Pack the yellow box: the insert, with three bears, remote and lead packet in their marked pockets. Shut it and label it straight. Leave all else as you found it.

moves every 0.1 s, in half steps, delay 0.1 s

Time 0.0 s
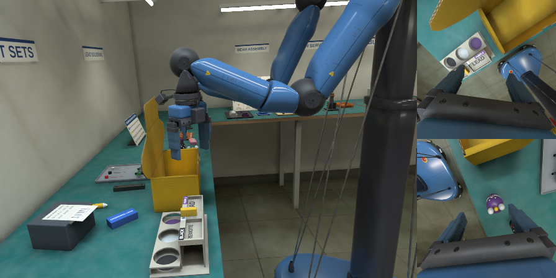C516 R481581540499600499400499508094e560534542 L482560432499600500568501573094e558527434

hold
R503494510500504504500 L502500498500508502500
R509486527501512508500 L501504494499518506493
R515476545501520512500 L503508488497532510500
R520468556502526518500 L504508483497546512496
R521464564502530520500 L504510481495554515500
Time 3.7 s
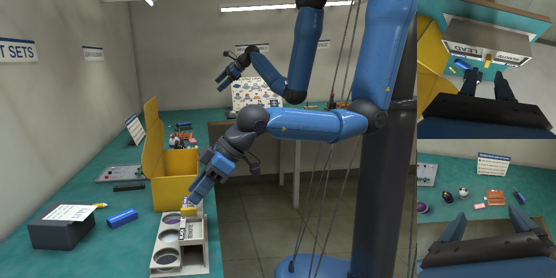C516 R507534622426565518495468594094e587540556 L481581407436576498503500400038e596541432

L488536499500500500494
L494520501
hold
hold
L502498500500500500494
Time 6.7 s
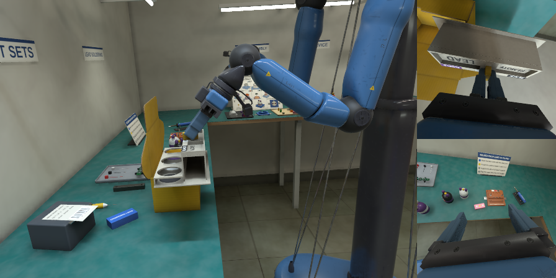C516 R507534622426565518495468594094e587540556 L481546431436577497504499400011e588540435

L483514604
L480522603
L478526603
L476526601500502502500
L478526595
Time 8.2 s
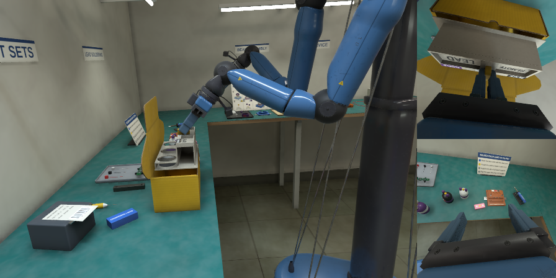C516 R506534622426565518495468594094e587540556 L472557479436577498503500400011e579536449

L492530501
L498532500
L500546500
L500558500
L502572500
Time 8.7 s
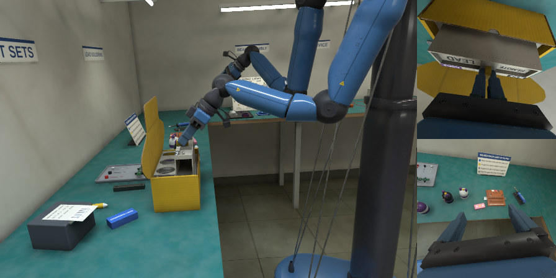C516 R506534622426565518495468594094e587540556 L470568479436577498503500400011e580536448

L502578500
L502572500502500500500
L500558500
L500542500
L502526500
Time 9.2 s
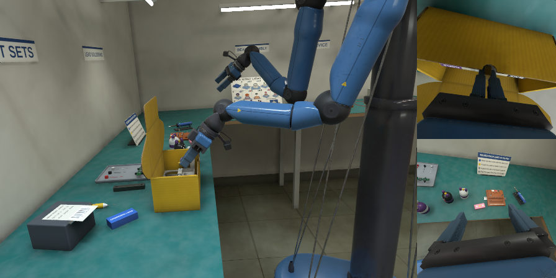C516 R506534622426565518495468594094e587540556 L470587479436577498503500400011e581537448

L502512500
hold
hold
hold
L502506500500500500515
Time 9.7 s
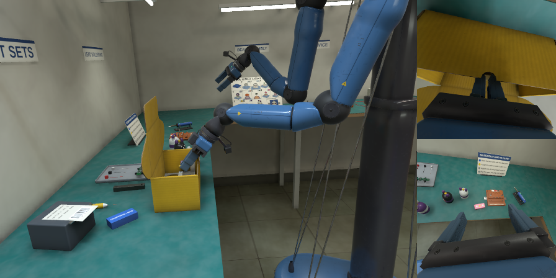C516 R507534622426565518495468594094e587540556 L470589479436576498503500400011e581537448

hold
hold
hold
hold
hold
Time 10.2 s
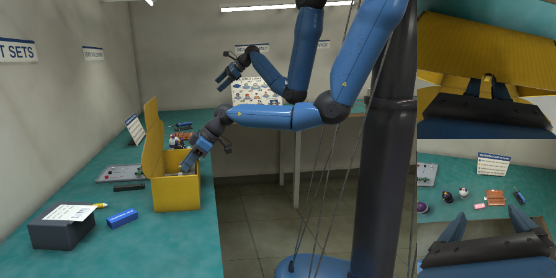C516 R507534622426565518495468594094e587540556 L470589479435576498503500400026e581537448

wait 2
R496510496509494493500 L500482500
R491524495518486484500 L502460498
R489536491528478475500 L510448495
R487544489533472468496 L525450491
R487548487535466466500 L553464484
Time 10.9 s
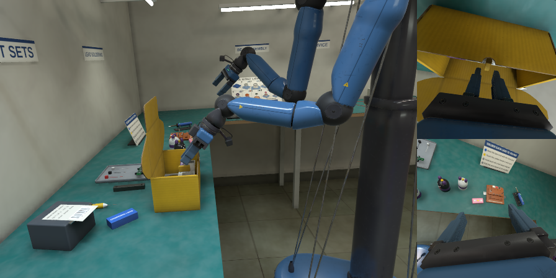C516 R504541620433572520478455586094e587540555 L472581478436576498503500400026e582537447

R487548487535464464495 L578480476
R487548487534464462500 L589488471
R486548485532462462500 L591490470
R486550485528462463500 L591490470
R487550487526460461497 L591490470
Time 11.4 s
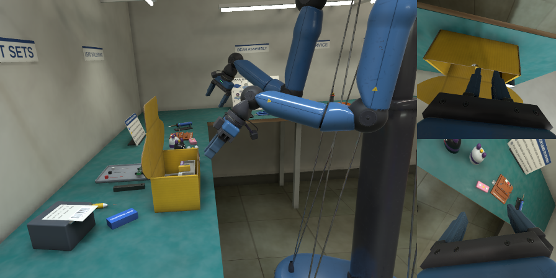C516 R500555617453585526434448553089e583540555 L494575471436576498503500400026e601541439

R485548488524460461500 L589492471
R485548488520460462500 L589490471
R487548487518458460500 L587482471
R487546487518458460497 L578474476
R489544487514458460500 L554468482
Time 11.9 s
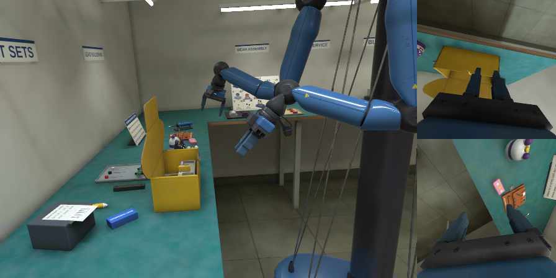C516 R496569613477592530404473511083e576539556 L519571463435576498503500400026e624540427

R489540489510460463500 L529468489
R489532491507470471500 L510480497
R491522495504480481500
R496510498503490492500 L498500500
R500502498
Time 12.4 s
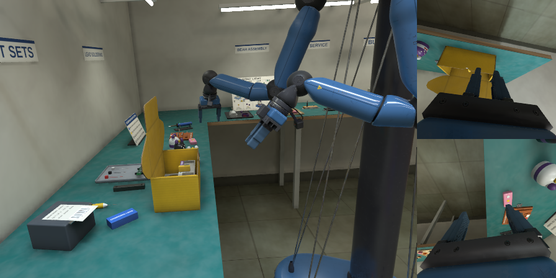C516 R493577611493594533402500481083e568536557 L525566461436576498503500400026e630538423

hold
hold
hold
B503501499
B508503498
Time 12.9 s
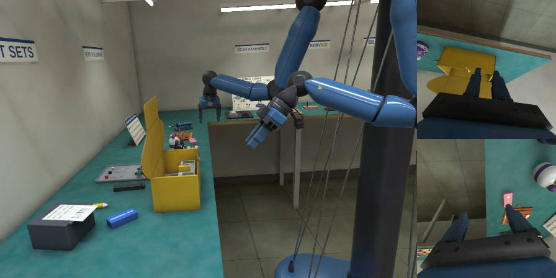C516 R494577611493594534402500481083e568536557 L525566461436576498503500400026e630538423

B514505497
B519507496
B524509495
B529511495
B532512494
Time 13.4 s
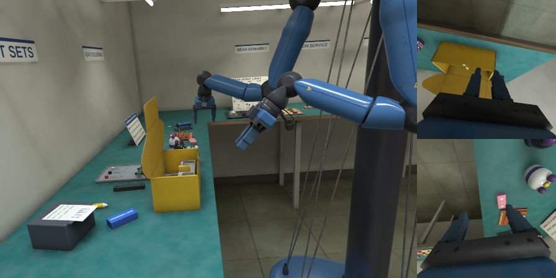C516 R486577608494594534402500483083e561536553 L515566458435576499501500400026e621538419

B534512493
R500500500 B536513492
B538513492
B538514492
B537514492
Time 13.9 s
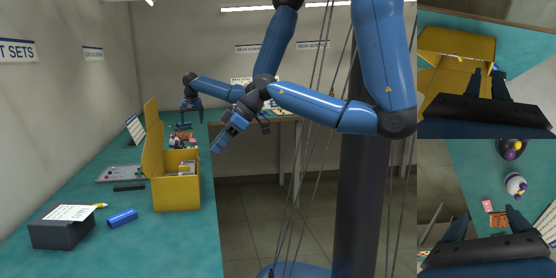C516 R470577603495594534401500485083e544536546 L495566452435576501499500400026e600538410

B536513492
B534512493
B531511494
B528510494
B523508495
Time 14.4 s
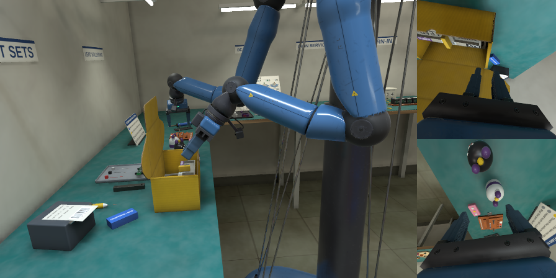C516 R455578598496594534401500488083e527536539 L475566446436577503496500400026e579538401

B518507496
B513505497
B508503498
hold
hold
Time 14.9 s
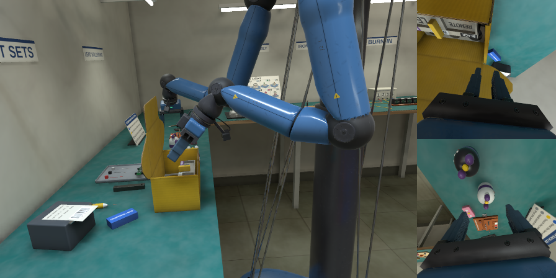C516 R448578596496594534401500489083e519536536 L467566444436577504495500400026e569538398

hold
R502506500e500506500 L502506500e500506500
R500520498e500520500 L498520498e500520500
R498530498e500530500 L498530498e500530500
R498528500e498530500 L498528500e500530500
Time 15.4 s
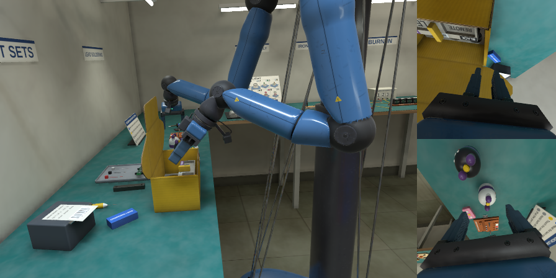C516 R449581596496594534401500489083e519538536 L468569444436576504495500400026e569540398

R500514502e498518500 L500514502e498518500
hold
hold
hold
hold
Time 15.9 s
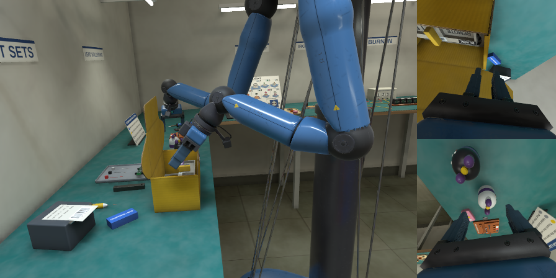C516 R449583596496594534401500489083e519542536 L467572445436576504495500400026e569544398

R500500500500492500500
R500500500498482500500
R502500502498474500500
R504500502500470500500
R504500502500466498500
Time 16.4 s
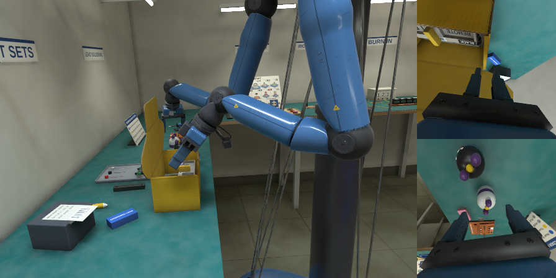C516 R449584597491594533403500474083e520543536 L467572445436576504495500400026e569544398

R502500502500466498500
R502500502500466500500
R502500502500468502500
R502500502500476502500
R502500500502484500500
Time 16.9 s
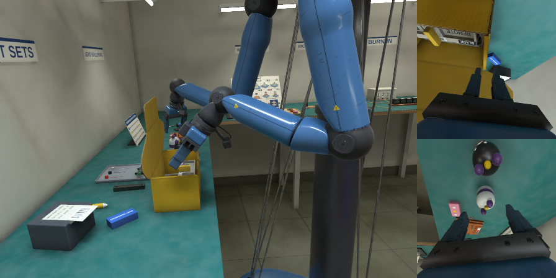C516 R450584597481594528416500446083e524544535 L467572445436576504495500400026e569544398

R502500500502492500500
hold
hold
hold
R497518506498500500500
R495538511498498500494
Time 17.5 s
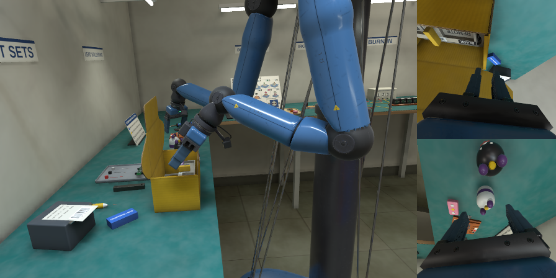C516 R450584597480594528419500441083e525544535 L467572445436576504495500400026e569544398

R493546513 L500500500
R491548511
R493548509500500500494
R495546509500500500494
R495540509500500500493
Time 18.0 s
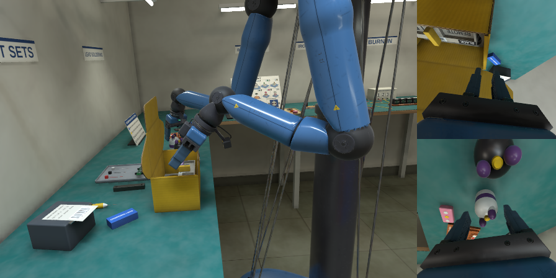C516 R448596600480594527420500440074e524544536 L467572445436576504495500400026e569544398

R495534507
R496520504
hold
hold
R502498500500500500494
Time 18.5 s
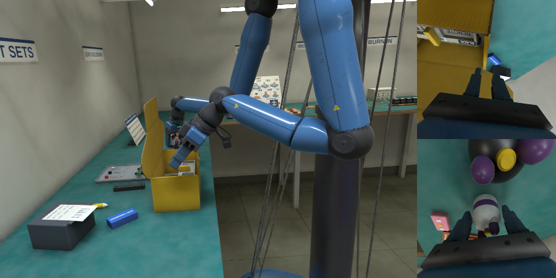C516 R447604602480594527420500440067e522543538 L467572445436576504495500400026e569544398

hold
R500500500500500500494
hold
R500500500500500500494
hold
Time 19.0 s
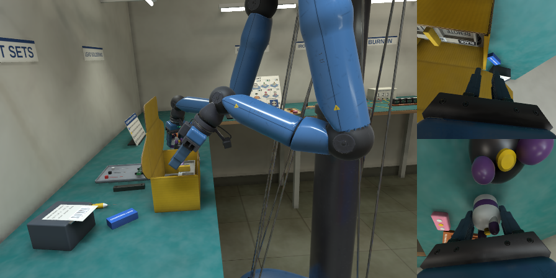C516 R447604602480594527420500440056e522543538 L467572444436576504495500400026e569544398

hold
hold
R504476496
R507448489
R509426485
R512414481
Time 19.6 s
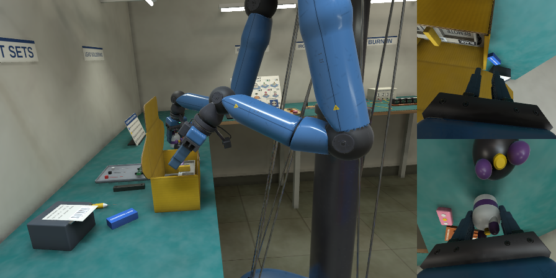C516 R448596600480594527420500440055e524544537 L467572445436576504495500400026e569544398

R517416468500496500500
R523424451500492498500
R529436435500488498500
R536448422498484498500
R537454414498482498500
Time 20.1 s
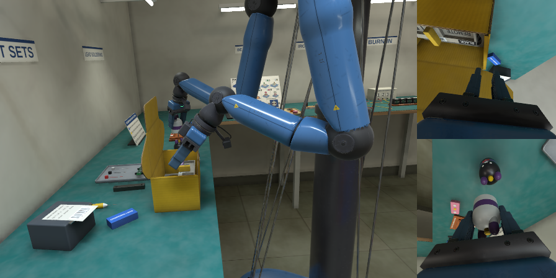C516 R454576587478594526424500435055e529546531 L467572445436576504495500400026e569544398

R535458412498480498500
R533464408498478496500
R528472403498478496500
R522478399498478498500
R518484398498478500500
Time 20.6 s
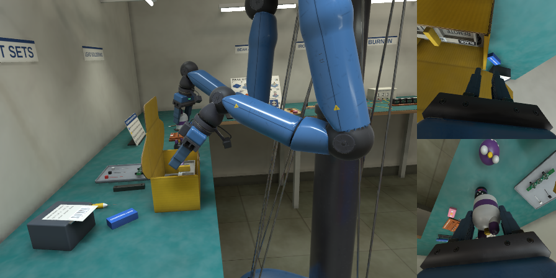C516 R463565562476595520438501421055e540548522 L467572445436576504495500400026e569544398

R515490396498476498500
R513494396498474498500
R511498394498474500500
R507500395498476500500
R503504395498476500500
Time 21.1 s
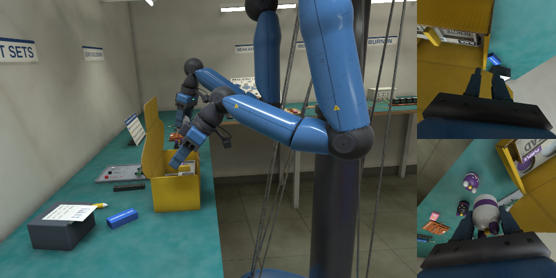C516 R467563533472595513458501409055e551548519 L467572445436576504495500400026e569544398

R497508394498474502500
R493514394498474502500
R491520394498474502500
R485524397498474502500
R482526399500474502500
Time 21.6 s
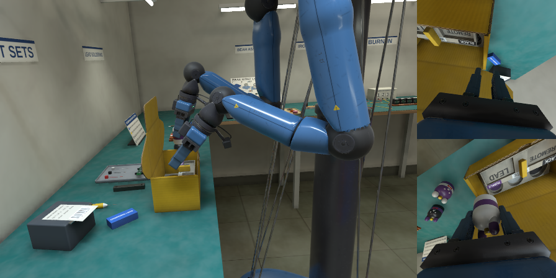C516 R465567504469595506481500402055e552548522 L467572445436576504495500400026e569544398

R478530402500476502500
R474532406498478502500
R476528426498482502500
R483520450500486502500
R491510473
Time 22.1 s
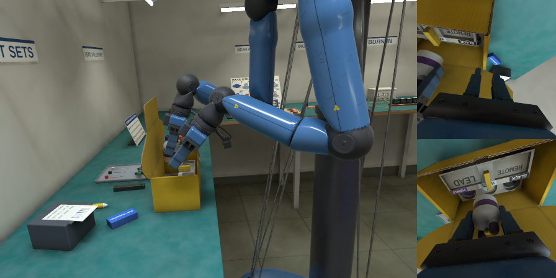C516 R459575481467594500500500400055e544548519 L467572444436576504495500400026e569544398

hold
R500500500
hold
R500504500
R496520498
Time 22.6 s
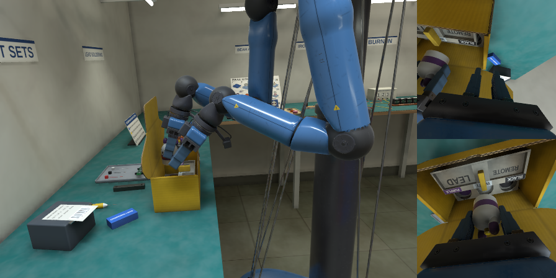C516 R458576479466594499502500400055e542548518 L467572445436576504495500400026e569544398

R492540499498498502500
R494560501
R498572500
R500564500
R502552500
